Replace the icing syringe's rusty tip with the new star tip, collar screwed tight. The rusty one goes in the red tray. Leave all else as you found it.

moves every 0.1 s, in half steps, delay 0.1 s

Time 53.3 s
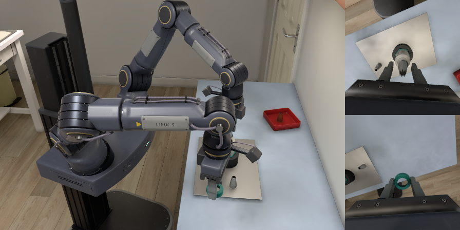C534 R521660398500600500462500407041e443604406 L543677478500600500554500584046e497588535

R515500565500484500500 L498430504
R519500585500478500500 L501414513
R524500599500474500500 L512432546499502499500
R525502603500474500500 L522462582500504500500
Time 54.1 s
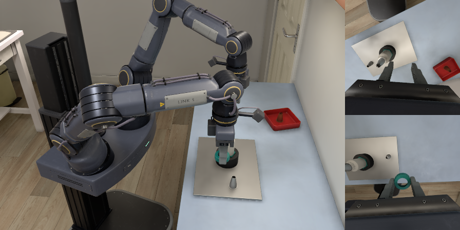C534 R531661435500600500496500400041e455603416 L550661503500600499559500581046e492583553

R527502605501474499500 L529504608500506500500
R525502603501472499500 L529504605501506499500
R525500603499472499500 L528504601501506499500
R524500602499474499500 L526502592500506500500
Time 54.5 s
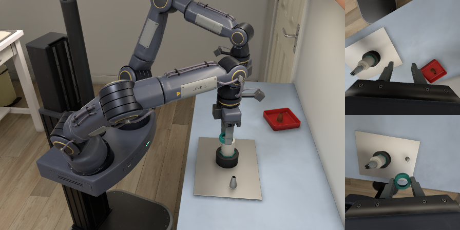C534 R537662457500600500515500401041e466606424 L557662524500600499562500578046e490583561

R524502599500474500500 L520502573
R520502589500478500500 L511500549500504500500
R515500565501482499500 L504500523
R509498543501488499500
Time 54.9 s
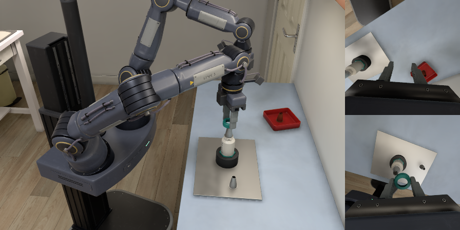C534 R542662475500600500531500405041e474609435 L560663536500600499565501576046e490583565

R503500521
hold
hold
hold
hold
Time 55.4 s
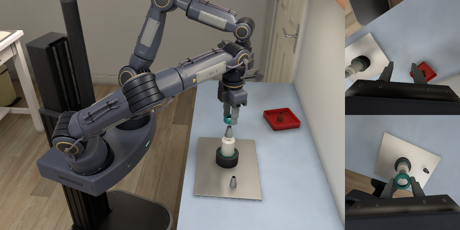C534 R543663478500600500533500406041e476609437 L560663536500600499565501576046e490583565

hold
R497498497 L496498498
R496498496 L496496496
L496496496
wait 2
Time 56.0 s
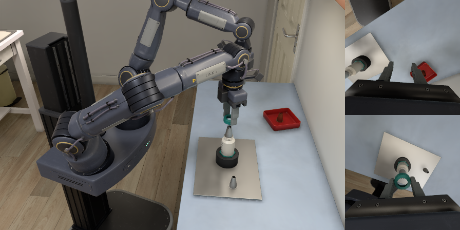C534 R543662478500600500533500406041e475609437 L560663535500600499565501576046e490583565

R499516499
R499534499
R499552499
R497556500e512522487
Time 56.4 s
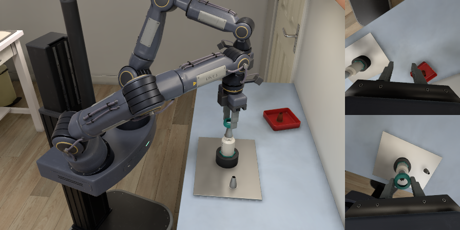C534 R543669477500600500533500406041e476611436 L560663535500600499565501576046e490583565

R496548501
R497534500
R497522500
R497518500500504500500
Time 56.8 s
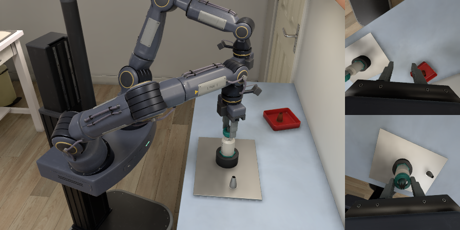C534 R543677477500600500533500406041e477614434 L560663535500600499565501576046e490583565

R497510500500528500500
R499504499500558500500
R497500500500588500500
R497500500500606500500
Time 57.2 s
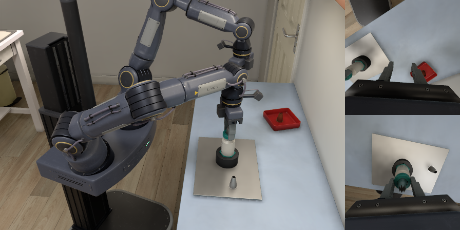C534 R543678478500600500497500400041e477612435 L560663535500600499565501576046e490583565

R499500499500616500500
R499500499501618499500e495486512
R499500499500618497500
R499500499499616499500
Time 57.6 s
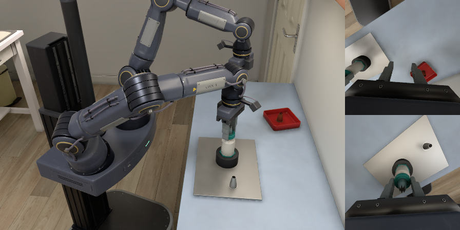C534 R543678478500600500424500434041e476609438 L560663535500600499565501576046e490583565

R499500499500618500500
R497500497499616499500
R497500497499618499500
R497500497499618499500
